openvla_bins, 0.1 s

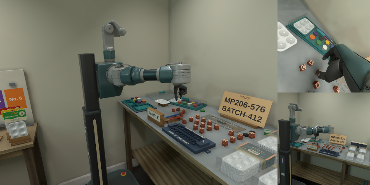R 299 40 1283, 4 97 25, 70 -20 68, 24, tips 15 20 125, 15 74 125, 7 44 74, -10 40 66, -21 39 59. Base. Camera 488, -4 -97 -25

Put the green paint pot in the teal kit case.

128 128 129 128 128 128 64 128 128 128 128 128 128 128 128 128 128 128 128 128 128 128 128 123 128
